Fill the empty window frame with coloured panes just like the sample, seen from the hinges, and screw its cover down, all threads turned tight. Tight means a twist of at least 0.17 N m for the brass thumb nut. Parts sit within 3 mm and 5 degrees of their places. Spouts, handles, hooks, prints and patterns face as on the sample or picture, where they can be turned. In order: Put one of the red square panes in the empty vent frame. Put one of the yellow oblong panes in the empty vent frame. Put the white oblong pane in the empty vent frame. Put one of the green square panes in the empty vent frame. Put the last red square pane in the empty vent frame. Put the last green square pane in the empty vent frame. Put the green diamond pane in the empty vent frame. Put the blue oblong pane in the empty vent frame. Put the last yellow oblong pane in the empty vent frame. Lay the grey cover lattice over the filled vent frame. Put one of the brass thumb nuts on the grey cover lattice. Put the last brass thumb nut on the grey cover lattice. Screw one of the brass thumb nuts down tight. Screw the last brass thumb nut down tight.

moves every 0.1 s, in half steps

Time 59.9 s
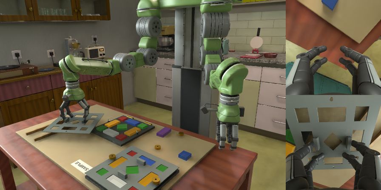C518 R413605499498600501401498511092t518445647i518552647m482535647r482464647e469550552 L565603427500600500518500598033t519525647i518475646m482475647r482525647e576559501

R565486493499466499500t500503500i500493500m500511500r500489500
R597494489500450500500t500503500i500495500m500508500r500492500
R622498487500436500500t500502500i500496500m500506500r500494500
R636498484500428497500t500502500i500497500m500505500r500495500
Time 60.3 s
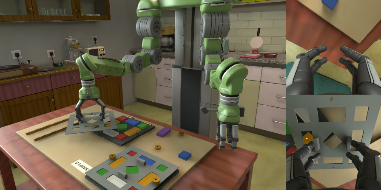C518 R435604496498600500404498471093t518444647i518553647m482545647r482455647e480553556 L565603427500600500518500598033t519525647i518475646m482475647r482525647e576559501

R641498483500426497500t500501500i500497500r500496500
R632500483500430497500
R606506488502442496500t500507500i500498500m500503500
R580508491502458496500m500502500
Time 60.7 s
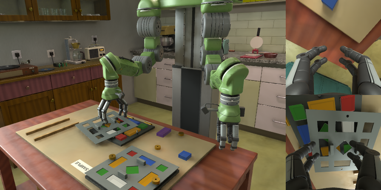C518 R460604493499600500427499431086t518448647i518550647m482548647r482452647e492555562 L566603427500600500518500598033t519525647i518475646m482475647r482525647e576559501

R547510494500474497500t500505500i500499500
R521510499500488497500
R507508502
R501506501
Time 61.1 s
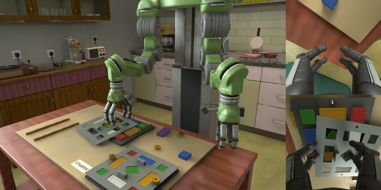C518 R464606492500600500434500425083t518451647i518550647m482548647r482452647e494556562 L565604427500600500518500598033t519525647i518475646m482475647r482525647e576559501

R500504503500500500500
hold
hold
Rr500499499
hold
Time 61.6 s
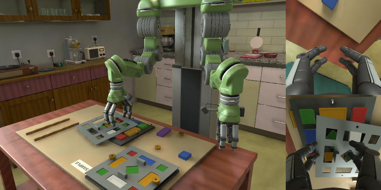C518 R464607492500600500434500425083t518451647i518550647m482548647r482451647e494557562 L565604427500600500518500598033t519525647i518475646m482475647r482525647e576559501

hold
hold
R500494503t500494500i500505500m500506500r500493500
R500488503t500489500i500511500m500512500r500486500
R497482503t500488500i500512500m500512500r500486500
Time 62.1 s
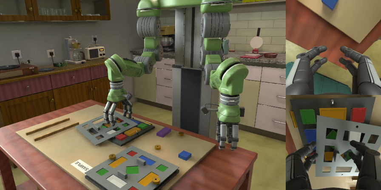C518 R464606492500600500434500425093t518445647i518554647m482554647r482445646e494556562 L565604427500600500518500598033t519525647i518475646m482475647r482525647e576559501

R491478503500502500500r500493500
R476480501504508499500
R459486500506512497500
R438494501509516495500
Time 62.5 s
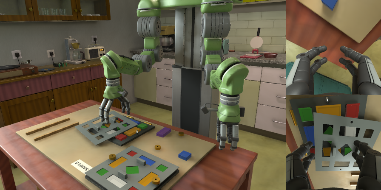C518 R459602492501600502430502429108t518438647i518562647m482561647r482437646e491553559 L566603427500600500518500598033t519525647i518475646m482475647r482525647e576559501

R428502502510518493500
R439506502507516496500
R456508503504512499500
R477506502503506500500
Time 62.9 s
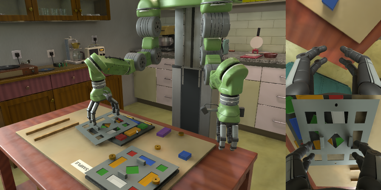C518 R447603492506599508423510438108t518438647i518562647m482561647r482437646e483549553 L565604427500600500518500598033t519525647i518475646m482475647r482525647e576559501

R494504503
hold
hold
R500500503
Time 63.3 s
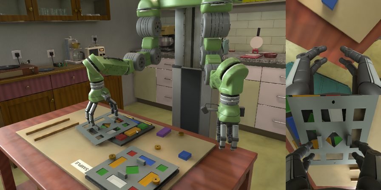C518 R446604492506599509422510438108t518438647i518562647m482561647r482437646e483550552 L566603427500600500518500598033t519525647i518475646m482475647r482525647e576559501

hold
hold
hold
R500504500499502499500
R499510501
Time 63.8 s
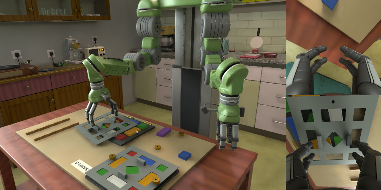C518 R446604492506599508422510438108t518438647i518562647m482561647r482437646e483550552 L565603427500600500518500598033t519525647i518475646m482475647r482525647e576559501

R499518501500500497500
R500520503t500505500i500498500m500498500r500503500
R500518503t500511500i500492500m500493500r500509500
R501512501t500513500i500489500m500489500r500513500
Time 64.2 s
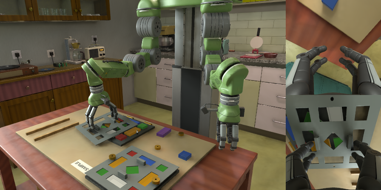C518 R445609493507599509422511438100t518443647i518559647m482559647r482441646e482552552 L565604427500600500518500598033t519525647i518475646m482475647r482525647e576559501

Rt500508500i500489500m500489500r500513500
Rt500500501i500491501m500493501r500508501
R500500503t500515501i500469499m500475499r500526499
Rt500531497i500450492m500456491r500543491
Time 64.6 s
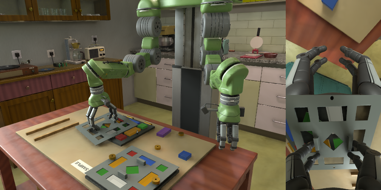C518 R445609492507599509422511439092t518446647i518553647m482544648r482457647e482552552 L565603427500600500518500598033t519525647i518475646m482475647r482525647e576559501

Rt500538494i500446488m500456488r500543488
Ri500443483m500467486r500533485
Ri500451489m500494498r500506498
Rt500529497i500461494m500511505r500490506
